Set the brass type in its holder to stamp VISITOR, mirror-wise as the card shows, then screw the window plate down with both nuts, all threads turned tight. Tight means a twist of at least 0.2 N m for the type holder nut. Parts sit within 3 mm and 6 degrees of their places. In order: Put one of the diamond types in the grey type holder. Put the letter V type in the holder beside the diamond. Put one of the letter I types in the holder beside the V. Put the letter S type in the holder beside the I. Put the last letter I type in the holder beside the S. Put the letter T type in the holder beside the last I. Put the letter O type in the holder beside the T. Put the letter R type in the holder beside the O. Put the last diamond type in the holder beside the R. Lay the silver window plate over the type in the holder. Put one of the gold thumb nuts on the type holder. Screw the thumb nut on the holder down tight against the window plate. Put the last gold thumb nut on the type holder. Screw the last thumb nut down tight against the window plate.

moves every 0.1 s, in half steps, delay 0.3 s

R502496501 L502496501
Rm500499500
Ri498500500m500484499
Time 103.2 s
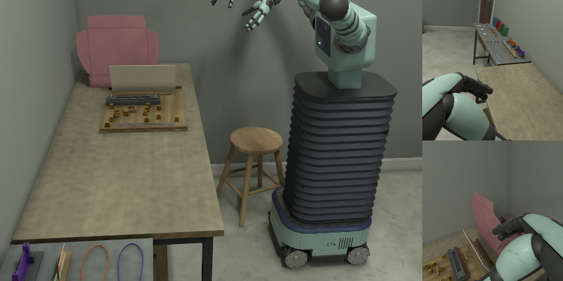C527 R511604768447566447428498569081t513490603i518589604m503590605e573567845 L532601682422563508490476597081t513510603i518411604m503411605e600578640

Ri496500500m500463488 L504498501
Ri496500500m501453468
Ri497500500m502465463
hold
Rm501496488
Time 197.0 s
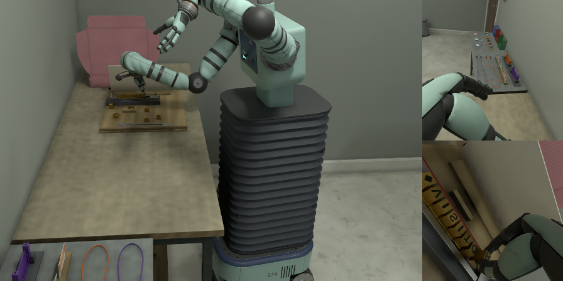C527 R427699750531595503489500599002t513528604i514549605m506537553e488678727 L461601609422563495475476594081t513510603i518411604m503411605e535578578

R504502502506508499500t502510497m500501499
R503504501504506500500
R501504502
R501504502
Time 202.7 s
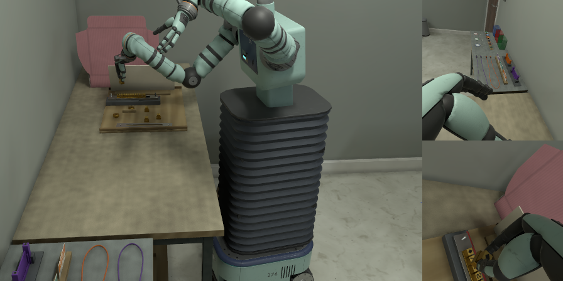C527 R408679739499600498445501584002t513528604i513549605m505537556e482677735 L461601609422563495475476594081t513510603i518411604m503411605e535578578

R548568524501528497500m500501498e545532519
R522578512502516499500e535530534
R510562505502508499500e521520534
R507536503e510512527
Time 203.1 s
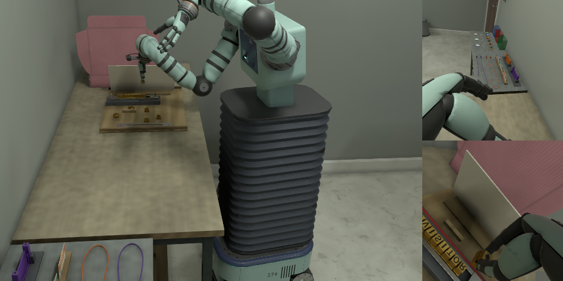C527 R429684749499600500480500598002t513528604i513549605m505537554e494684731 L461601609422563495475476594081t513510603i518411604m503411605e535578578

R503514501e501504513
Re498500504
hold
hold
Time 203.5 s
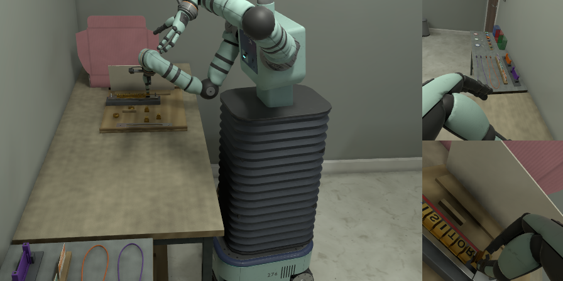C527 R431698751499600501488499599003t513528604i513549605m505538552e500689738 L461601609422563495475476594081t513510603i518411604m503411605e535578578

R501498502
R501502502502504499500
R501506502
R501506502502502499500
R503506501
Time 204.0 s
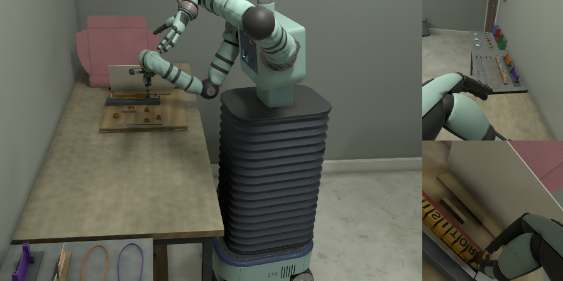C527 R431698750500600500488500599003t513528604i513549605m505538552e500689738 L461601609422563495475476594081t513510603i518411604m503411605e535578578

R503508501
R501506502
R501502502
hold
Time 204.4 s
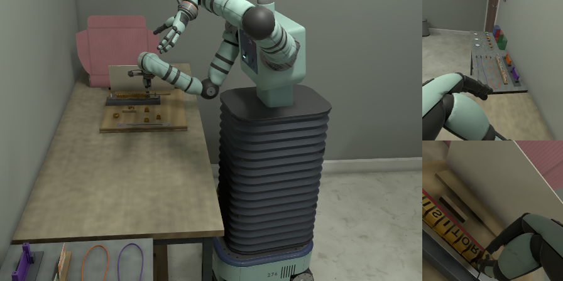C527 R431701751501600502490498599003t513528604i513549605m505538552e500689738 L461601609422563495475476594081t513510603i518411604m503411605e535578578

hold
Rt500507498i501493498
R503496501t500503499i500497499
R503494501t500499500i500501500
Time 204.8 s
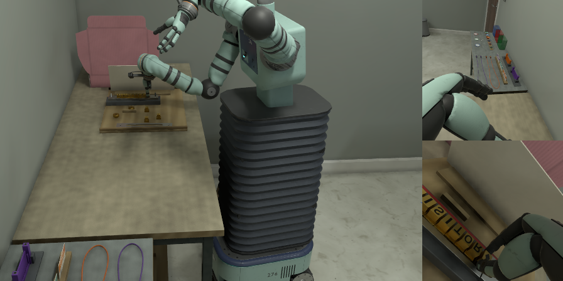C527 R431702751500600502490498599003t513528604i513549605m505538552e501689739 L461601609422563495475476594081t513510603i518411604m503411605e535578578

R501492502t500499500i500501500
R500480500t500498500i500502500
R502462496500496500500t500498500i500502500
R503430489501486502500t500497500i499504500m500500501
R505406478499472503500m500499504
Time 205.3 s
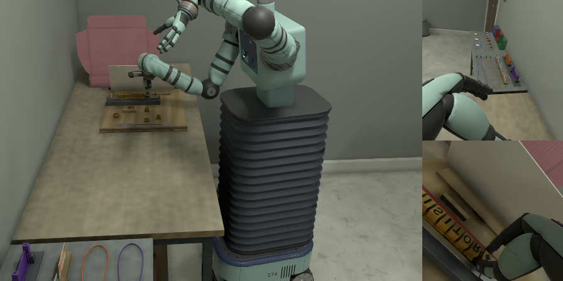C527 R431701751501600502490498599005t513527604i513551606m505538552e501689738 L461601609422563495475476594081t513510603i518411604m503411605e535578578

R506416461499452506500i500502500m500497505
R507438444496434509500m500499504
R509464438493424511500e511518545
R509486438490420514500m500500502e513522567
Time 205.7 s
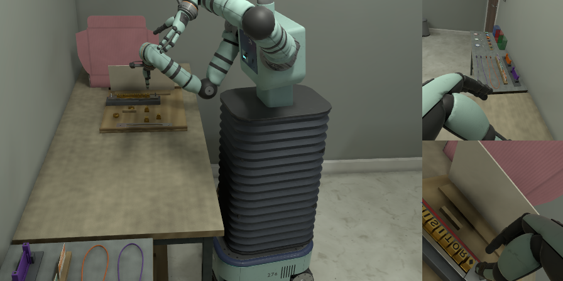C527 R432687748499600501478499598009t512524604i513554606m505538554e498686732 L461601609422563495475476594081t513510603i518411604m503411605e535578578

R509496438486420511500m500500502e510518576
R506498437485420509500e502508586
R507504439479422508500m500500502e492498613
R508512441471424506500m500500502
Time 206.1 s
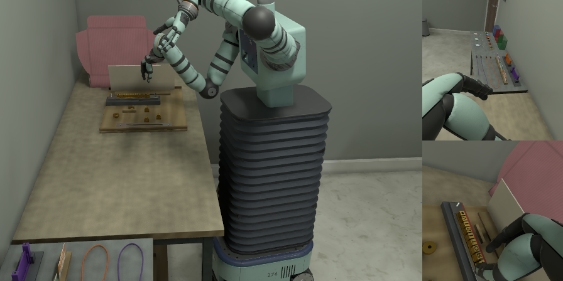C527 R433679734491599494431498572009t512524604i513555606m505536558e500689740 L461601609422563496475476594081t513510603i518411604m503411605e535578578

R507528451455432504500m500500502
R506540464443444503500m500500502e547496603
R503554479429462499500e575510564
R501560490424476495500m500501501e586520525
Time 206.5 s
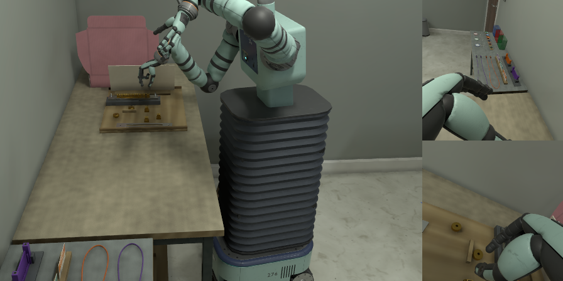C527 R434680720493597475402499521009t512524604i513555606m505536560e500689762 L461601609422563496475476594081t513510603i518411604m503411605e535578578

R499552498439488496500
R499536503457498496500
R500520504477500498500
hold
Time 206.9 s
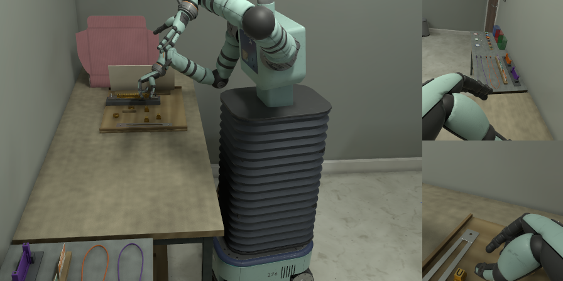C527 R435691712508574433401501489009t512524604i513555606m505536562e513691776 L461601610422563495475476594081t513510603i518411604m503411605e535578578

hold
hold
R503504493
R503512486
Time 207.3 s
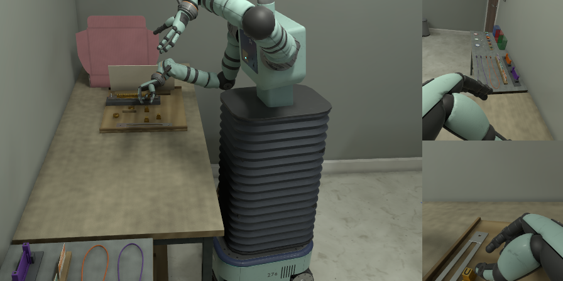C527 R435696712510559420401500487010t512524604i513555606m505537562e519692776 L461601609422563495475476594081t513510603i518411604m503411605e535578578

R503520479
R505528474
R505530474500502500500
R504526476
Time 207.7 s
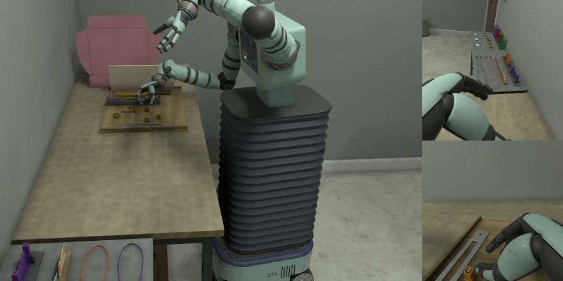C527 R435697711510559420401500487010t512524604i513555606m505537562e520693774 L461601610422563495475476594081t513510603i518411604m503411605e535578578

R505520478
R506518482t500502500i500496500
R504512488t500505500i500494500
R502508492i500494500
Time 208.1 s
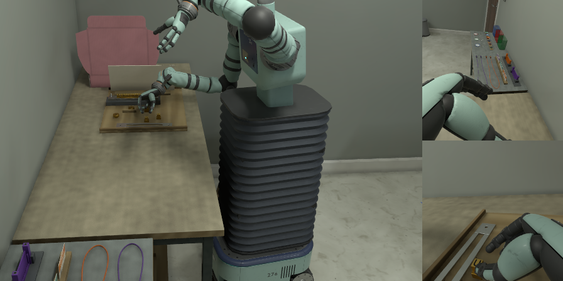C527 R436704705510559420401500488010t512524604i513555606m505537562e522695769 L461601609422563495475476594081t513510603i518411604m503411605e535578578

Rt500504500i501493500
Rt500501500i500497499
Rt500505498i501493497m500500499
Rt501509497i502490496m500500497
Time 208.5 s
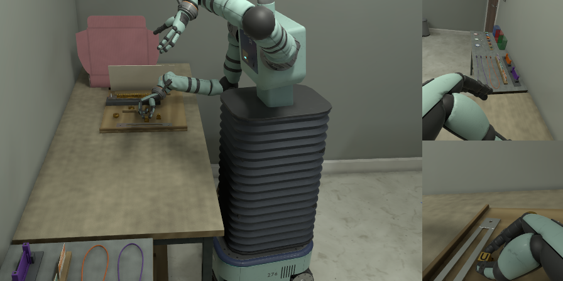C527 R436708702510559420401500488004t513527604i513551606m505537562e522695767 L461601609422563495475476594081t513510603i518411604m503411605e535578578

Rt501511496i502489496
R497490502m500500497
R490482506t501511497m500500497
R471484518
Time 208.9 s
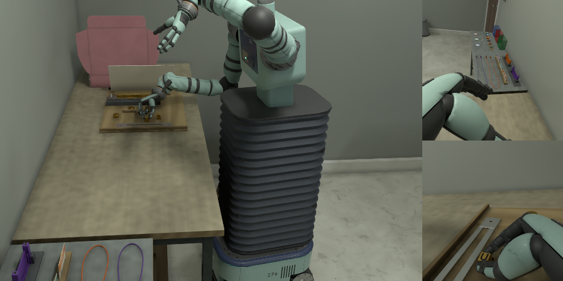C527 R436708702510559420401500488003t512527604i513549605m505537561e522695767 L461601609422563495475476594081t513510603i518411604m503411605e535578578

R456494527m500500497e458492507
R468502520
R488508507
R499506503500500500500m500500498
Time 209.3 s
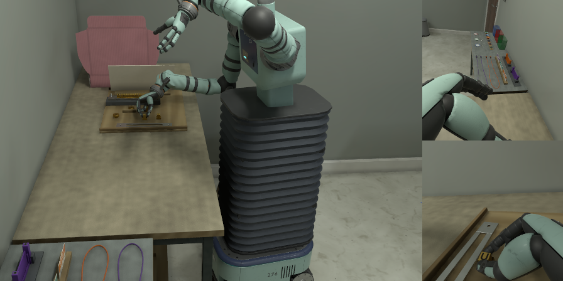C527 R433705703510559420401500488002t512528604i514549605m506537557e519694768 L461601609422563495475476594081t513510603i518411604m503411605e535578578

R503502501
hold
Rt502511497m500501498
hold
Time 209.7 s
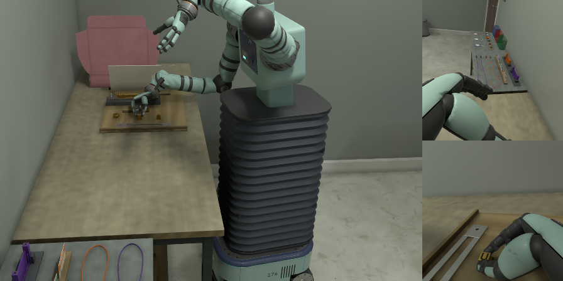C527 R428707706510559420401500488002t512528604i514549605m506537555e515694769 L461601610422563495475476594081t513510603i518411604m503411605e535578578

hold
hold
Rt501508498i501492498
R503496501t500503499i500497499
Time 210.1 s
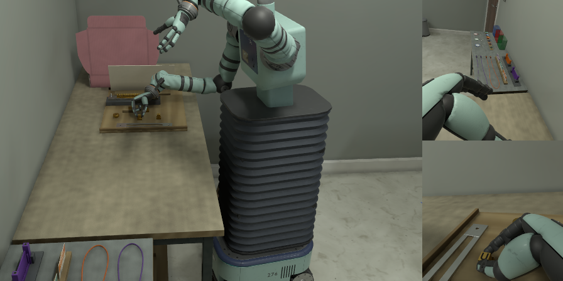C527 R428708706510559420401500488003t513528604i514549605m506538553e515694768 L461601609422563495475476594081t513510603i518411604m503411605e535578578

R503494501t500499500i500500499
R502492499t500498500i500501500
R504482495503494501500t500498500i500502500
R507470489508484502500t500498500i500502500
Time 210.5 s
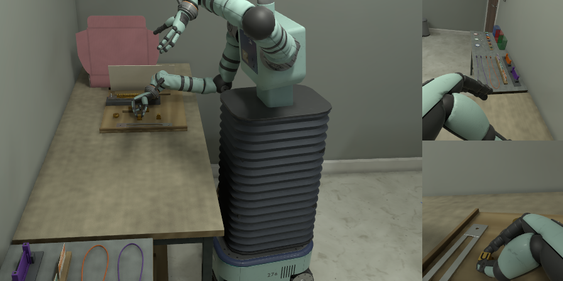C527 R428707706510559420401500488003t513528604i513549606m506538552e515694768 L461601610422563495475476594081t513510603i518411604m503411605e535578578

R510470478523462507500t500497500i500505500m500500502
R512478469535442511500t500498500m500497503
R513484471538432516500m500500504e408456510
R511484477538428523500m500499506
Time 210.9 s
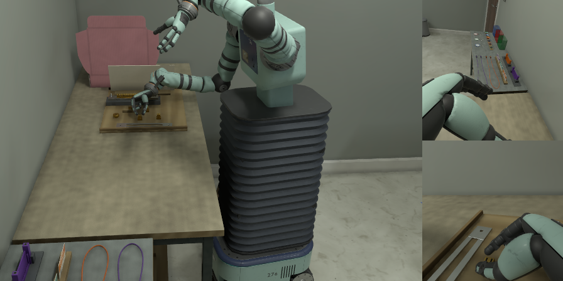C527 R429704704514561422402500482007t512525604i513551605m506538552e513693770 L461601610422563495475476594081t513510603i518411604m503411605e535578578

R511484479534428528500
R511486479529430531500m500501503
R512488481525430536500m500500502
R513490483520430540500e463476474
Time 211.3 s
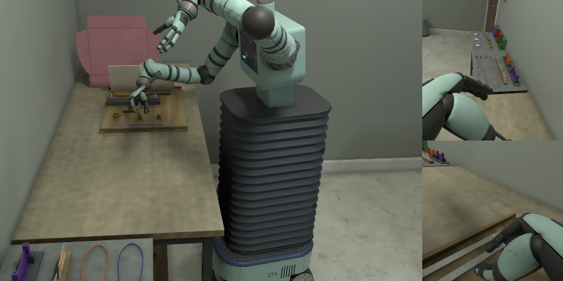C527 R432702699535582455421500438010t512523604i513556606m506537557e494684773 L461601610422563495475476594081t513510603i518411604m503411605e535578578

R514490484514430541500m500500502e474486474
R513490487510434539500e481490481
R511492491506448532500
R509494495500464523500
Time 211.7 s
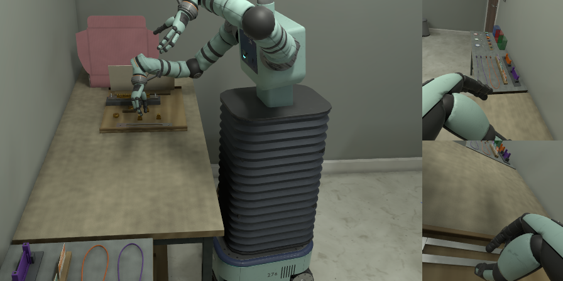C527 R434700696524597490465499406010t512523604i513556606m506536561e482676770 L461601609422563495475476594081t513510603i518411604m503411605e535578578

R506496499499482510500
hold
R501498502500500500500
hold
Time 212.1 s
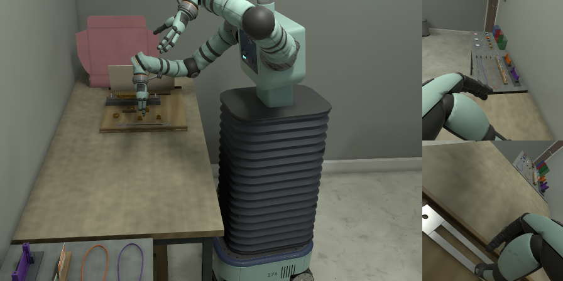C527 R435699694501600500505500400010t512523604i513556606m506537562e480675767 L461601609422563495475476594081t513510603i518411604m503411605e535578578

hold
R503504501
R503514501
R501528502
R501536502
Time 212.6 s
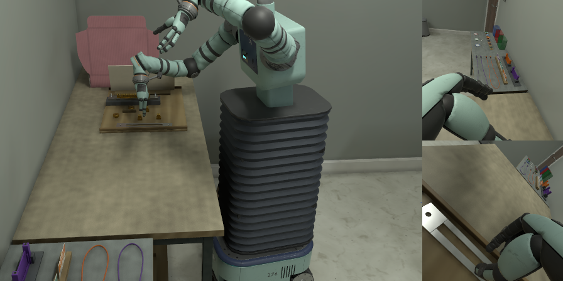C527 R435699694500600500507500400010t512523604i513556606m506537562e480675767 L461601609422563495475476594081t513510603i518411604m503411605e535578578

R500534500
R502526499
R503516501
R502508503
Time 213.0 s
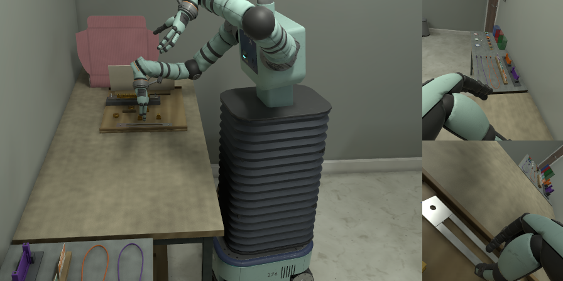C527 R435706694500600500507500400010t512523604i513556606m506537562e482677766 L461601609422563495475476594081t513510603i518411604m503411605e535578578

R501502506
R500500512
R499500517i499498499
R499500522
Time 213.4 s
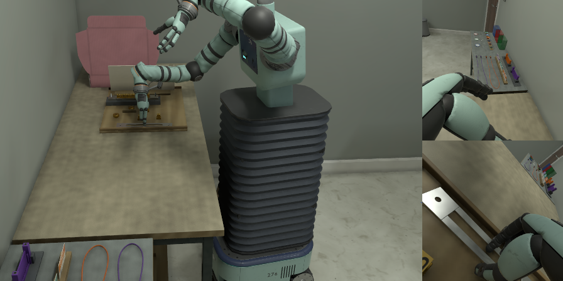C527 R435710694500600500507500400010t512523604i513556606m506537562e483679765 L461601609422563495475476594081t513510603i518411604m503411605e535578578

R500500523i500495499
R499500522e506502506
R498500520
R501498516i501496499
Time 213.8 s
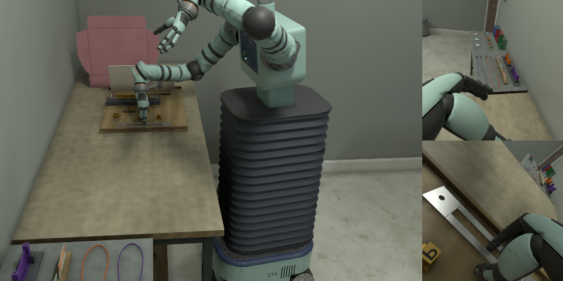C527 R435710697500600500507500400011t512523604i512558605m506537562e484679768 L461601609422563496475476594081t513510603i518411604m503411605e535578578

R501492509t501499500i501495499
R501482502
R502462496i500499500
R505450492i500502501
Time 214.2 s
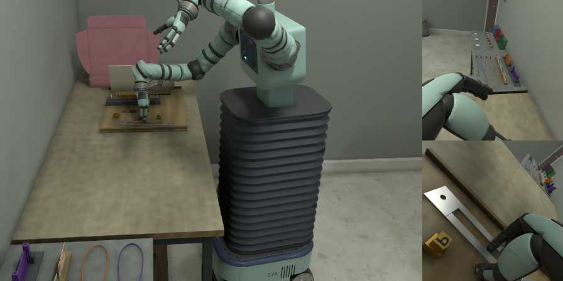C527 R435710700500600500507500400010t512524604i512557605m506537562e485679769 L461601609422563495475476594081t513510603i518411604m503411605e535578578

R510466482
R511488477
R507496484
hold
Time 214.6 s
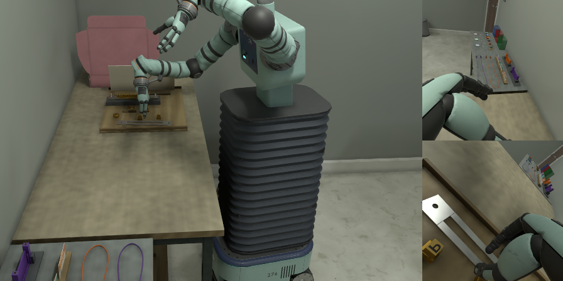C527 R435703700500600500507500400010t513523604i513554605m506537562e482676771 L461601610422563495475476594081t513510603i518411604m503411605e535578578

R503498501
hold
hold
Rt499497501i499505501
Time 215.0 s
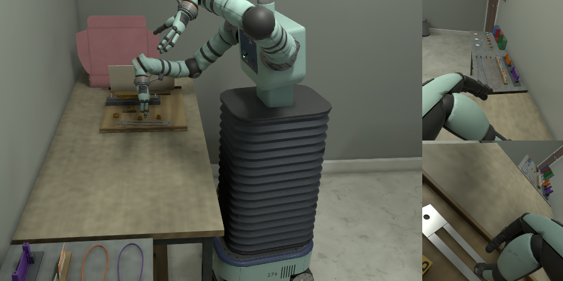C527 R436702696500600500507500400010t513523604i513555606m506537562e481676769 L461601609422563495475476594081t513510603i518411604m503411605e535578578

Rt499487502i499516502
Rt499475501i499527500
Rt500471498i500527497
Rt501478497i501518496
hold
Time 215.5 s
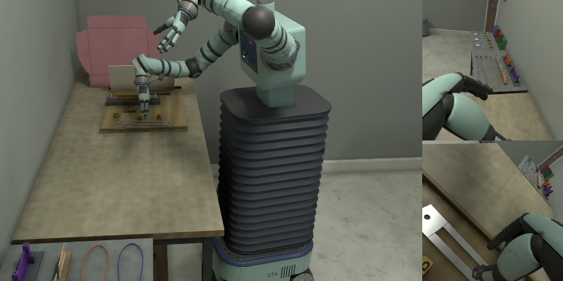C527 R436702696500600500507500400023t512516606i512566608m506537562e482676769 L461601609422563495475476594081t513510603i518411604m503411605e535578578

hold
hold
hold
hold
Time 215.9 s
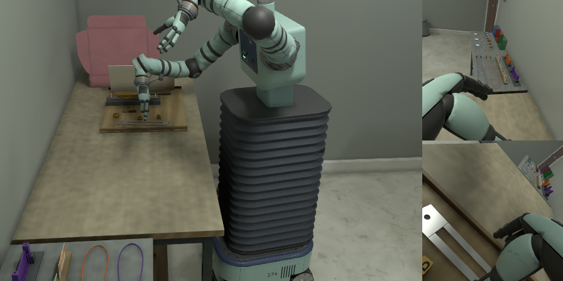C527 R436702696500600500507500400058t513490604i513585605m506537562e482676769 L461601609422563495475476594081t513510603i518411604m503411605e535578578

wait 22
R502504499t500509500i500495499
R502510499500502500500t500512497i500489492
R503512501t500515490i500488490
R503510501500502500500t500513487i500490487
R502510499t500507495i500500499
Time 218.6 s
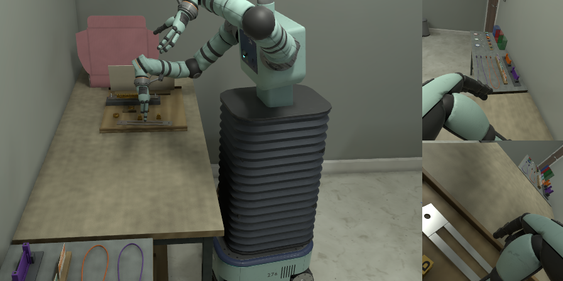C527 R436703696500600500507500400053t513494604i513582605m506537562e482676769 L461601609422563495475476594081t513510603i518411604m503411605e535578578

R502510499498502501500t499504500i500496499m500500499
R500508500t499501497i500498497m499500500
R501508502501502502500t500500499i500498499e506508491
R503508501t500503500i500497500m500500498
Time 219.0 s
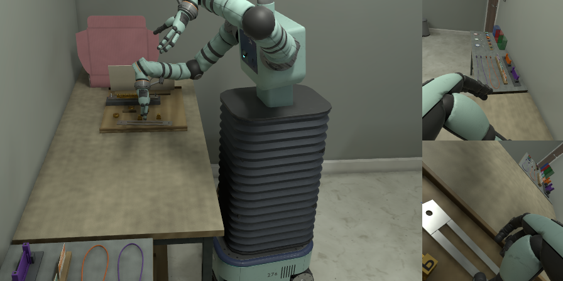C527 R436706696501600500506500400033t513509594i513572596m506537562e483678768 L461601609422563495475476594081t513510603i518411604m503411605e535578578

R502506499500502500500t500501498i500500498m500500501
R502506499t500501499i500500499m500500501
R503504501t500504498i500497499m500500499
R503502501500502500500t500499499i500501499m500500501
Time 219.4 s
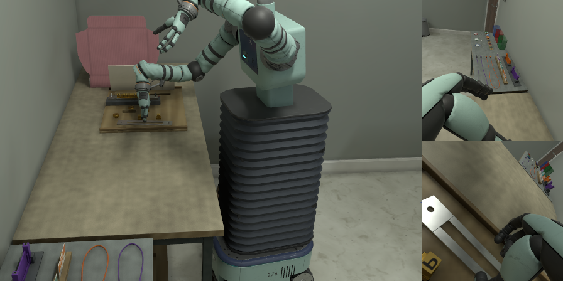C527 R436709696500600500504500400029t513511594i513567594m505537561e485679767 L461601609422563495475476594081t513510603i518411604m503411605e535578578

R501502502
R501506502t500498499i500502499
R502510499
R502512499
